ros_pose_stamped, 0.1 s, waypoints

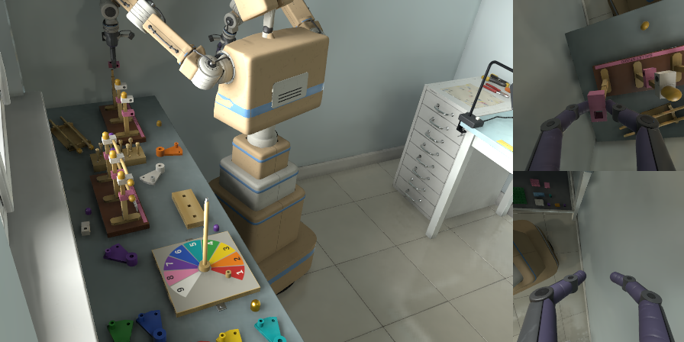R 420 -99 181, 37 -1 -93, 85 -40 34, 35, tips 0 -27 146, 0 25 146. L 532 369 232, 12 -6 -99, -87 48 -14, 18, tips 0 16 145, 0 -18 146. Base. Camera -1155 1238 1051, 56 -59 -58, -68 -73 9
right_pose: {position: {x: 0.4204, y: -0.0991, z: 0.1813}, orientation: {x: 0.821, y: 0.539, z: 0.155, w: 0.106}}
right_gripper: {position: 0.0353}
right_thumb: {thumb_x: 0.0000, thumb_y: -0.0267, thumb_z: 0.1455}
right_index: {index_x: 0.0000, index_y: 0.0253, index_z: 0.1463}
left_pose: {position: {x: 0.5324, y: 0.3688, z: 0.2322}, orientation: {x: -0.508, y: 0.859, z: -0.057, w: 0.039}}
left_gripper: {position: 0.0177}
left_thumb: {thumb_x: 0.0000, thumb_y: 0.0164, thumb_z: 0.1453}
left_index: {index_x: 0.0000, index_y: -0.0179, index_z: 0.1456}
base: {forward: 0.0000, left: 0.0000, turn_left: 0.000}

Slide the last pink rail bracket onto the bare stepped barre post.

right_pose: {position: {x: 0.4209, y: -0.0994, z: 0.1816}, orientation: {x: 0.822, y: 0.538, z: 0.155, w: 0.102}}
right_gripper: {position: 0.0345}
right_index: {index_x: 0.0000, index_y: 0.0256, index_z: 0.1464}
left_pose: {position: {x: 0.5334, y: 0.3678, z: 0.2262}, orientation: {x: -0.538, y: 0.841, z: -0.050, w: 0.039}}
left_gripper: {position: 0.0037}
left_thumb: {thumb_x: 0.0000, thumb_y: -0.0051, thumb_z: 0.1353}
left_index: {index_x: 0.0000, index_y: 0.0135, index_z: 0.1301}
base: {forward: 0.0000, left: 0.0001, turn_left: -0.001}
